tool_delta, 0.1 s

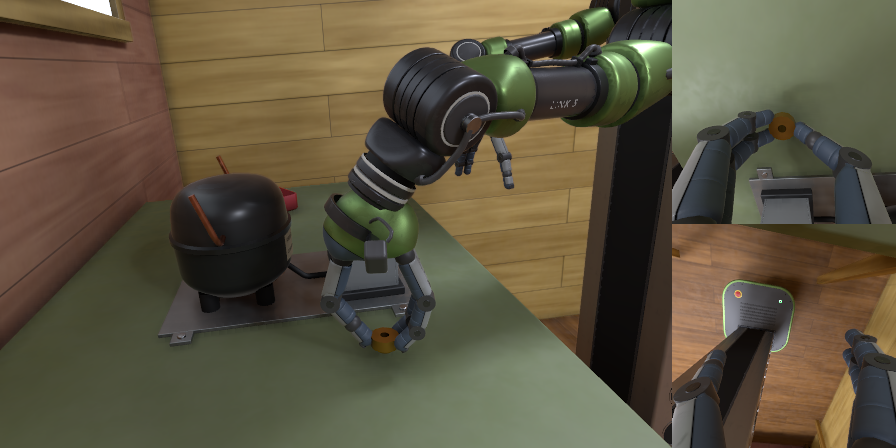R 295 244 962, 0 100 0, -37 0 93, 126, tips 0 -75 146, 12 74 147, -12 74 147. L 28 264 419, 5 100 -2, -99 6 10, 19, tips 0 18 144, 12 -19 146, -12 -16 146. Base. Camera 1154, -2 32 95, 100 8 0

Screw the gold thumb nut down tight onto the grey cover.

R500500500500500500500 L483500459503521532486t500482492i500517494m500515494 B500500500
